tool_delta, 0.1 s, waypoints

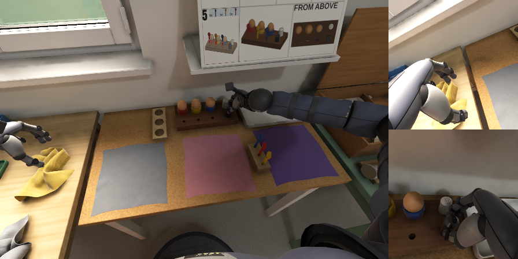R 158 529 533, -34 93 17, 31 -7 95, 23, tips 15 26 124, 24 63 126, 7 64 125, -10 43 56, -22 42 51. L -411 396 238, 16 98 6, 34 0 -94, 65, tips 15 -7 124, 24 -87 125, 6 -87 125, -10 -40 66, -21 -39 59. Base. Head -10 52. Camera 609, 0 79 62, 100 0 0

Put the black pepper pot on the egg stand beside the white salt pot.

R496499510500501499486t502515497i499492498m500494498r500500500l501499501 L500500500500501499501t500501500i500500500m500500500r500500500l500500500 E500499
